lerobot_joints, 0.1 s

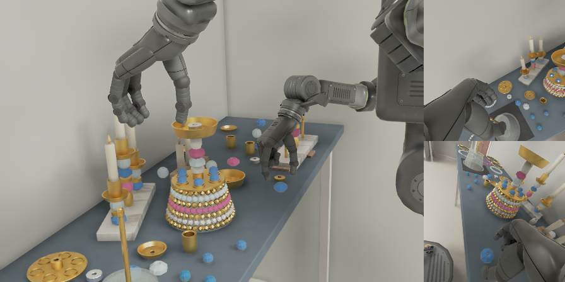R joints 15 38 -42 124 48 -67 5, 304 -69 48, -15 12 -98, 62 78 0, 39, tips 15 10 124, 15 83 125, 6 44 74, -10 41 66, -21 40 59. L joints 47 117 -42 120 113 -49 13, 327 434 337, 0 -20 -98, -100 0 -1, 47, tips 15 -16 124, 21 -78 126, 4 -78 125, -12 -78 122, -27 -80 109. Torso joints 365. Base. Camera -25 1019 518, 40 -86 -32, -91 -41 -5
{"right_j1.pos": 15.5, "right_j2.pos": 38.3, "right_j3.pos": -41.6, "right_j4.pos": 123.9, "right_j5.pos": 48.4, "right_j6.pos": -67.3, "right_j7.pos": 5.4, "right_grip.pos": 40, "right_thumb_x.pos": 15.3, "right_thumb_y.pos": 9.9, "right_thumb_z.pos": 124.0, "right_index_x.pos": 14.9, "right_index_y.pos": 83.3, "right_index_z.pos": 125.3, "right_middle_x.pos": 6.5, "right_middle_y.pos": 43.6, "right_middle_z.pos": 74.0, "right_ring_x.pos": -9.6, "right_ring_y.pos": 40.5, "right_ring_z.pos": 65.7, "right_little_x.pos": -21.4, "right_little_y.pos": 39.5, "right_little_z.pos": 59.3, "left_j1.pos": 47.4, "left_j2.pos": 116.8, "left_j3.pos": -42.3, "left_j4.pos": 119.7, "left_j5.pos": 113.0, "left_j6.pos": -49.4, "left_j7.pos": 12.6, "left_grip.pos": 49, "left_thumb_x.pos": 15.3, "left_thumb_y.pos": -15.7, "left_thumb_z.pos": 124.3, "left_index_x.pos": 20.9, "left_index_y.pos": -78.2, "left_index_z.pos": 125.5, "left_middle_x.pos": 4.1, "left_middle_y.pos": -78.1, "left_middle_z.pos": 125.3, "left_ring_x.pos": -12.4, "left_ring_y.pos": -78.3, "left_ring_z.pos": 121.7, "left_little_x.pos": -27.4, "left_little_y.pos": -80.3, "left_little_z.pos": 109.3, "t1.pos": 364.7, "forward.pos": 0.0, "left.pos": 0.0, "turn_left.pos": 0.0}

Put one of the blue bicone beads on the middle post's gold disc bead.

{"right_j1.pos": 14.7, "right_j2.pos": 38.3, "right_j3.pos": -41.9, "right_j4.pos": 122.8, "right_j5.pos": 47.9, "right_j6.pos": -65.9, "right_j7.pos": 4.5, "right_grip.pos": 37, "right_thumb_x.pos": 15.3, "right_thumb_y.pos": 12.9, "right_thumb_z.pos": 124.0, "right_index_x.pos": 14.9, "right_index_y.pos": 80.3, "right_index_z.pos": 125.3, "right_middle_x.pos": 6.5, "right_middle_y.pos": 43.7, "right_middle_z.pos": 74.1, "right_ring_x.pos": -9.6, "right_ring_y.pos": 40.3, "right_ring_z.pos": 65.0, "right_little_x.pos": -20.9, "right_little_y.pos": 39.6, "right_little_z.pos": 58.8, "left_j1.pos": 47.5, "left_j2.pos": 116.8, "left_j3.pos": -42.4, "left_j4.pos": 119.6, "left_j5.pos": 113.0, "left_j6.pos": -49.4, "left_j7.pos": 12.5, "left_grip.pos": 50, "left_thumb_x.pos": 15.4, "left_thumb_y.pos": -15.5, "left_thumb_z.pos": 124.3, "left_index_x.pos": 20.9, "left_index_y.pos": -78.4, "left_index_z.pos": 125.6, "left_middle_x.pos": 4.1, "left_middle_y.pos": -78.2, "left_middle_z.pos": 125.3, "left_ring_x.pos": -12.4, "left_ring_y.pos": -78.1, "left_ring_z.pos": 121.7, "left_little_x.pos": -27.4, "left_little_y.pos": -80.1, "left_little_z.pos": 109.3, "t1.pos": 364.7, "forward.pos": -0.1, "left.pos": -0.1, "turn_left.pos": 0.0}
